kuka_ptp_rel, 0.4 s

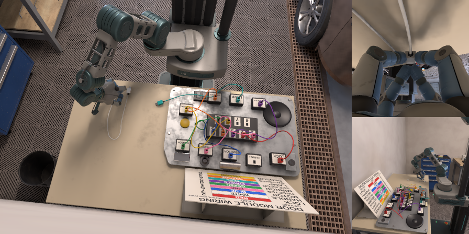R joints 80 -51 37 97 10 81 121, 311 -312 46, -52 26 -82, -83 -39 40, 12, tips 0 -21 156, 23 0 156, 0 10 150, -9 0 151. Torso joints 592. Base. Camera 830 6 1074, -38 -3 -93, -11 99 1

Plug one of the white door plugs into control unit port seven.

PTP_REL {A1 4.83, A2 -8.14, A3 -18.83, A4 1.39, A5 -1.08, A6 0.34, A7 -3.68}
GRIP(0.0)
